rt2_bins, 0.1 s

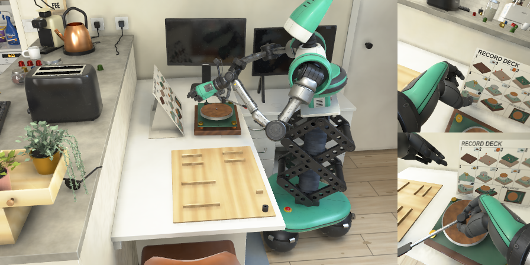R 482 43 157, -18 59 -79, 96 27 -2, 9, tips 16 30 124, 16 63 125, 7 45 63, -10 43 56, -22 42 51. L 607 208 243, 58 -49 -65, -65 -76 0, 32, tips 15 -15 125, 15 -79 125, 6 -44 74, -10 -40 66, -22 -39 60. Base. Camera 199 1944 1034, 19 -85 -49, -98 -21 -2

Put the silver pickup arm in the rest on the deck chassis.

0 135 120 127 129 128 140 255 128 128 128 128 128 128 128 128 128 128 128 128 128 128 128 128 128 128 128 128 128 170 128 128 128 128 128 128 128 128 128 128 128 128 128 128 128 128 128 128
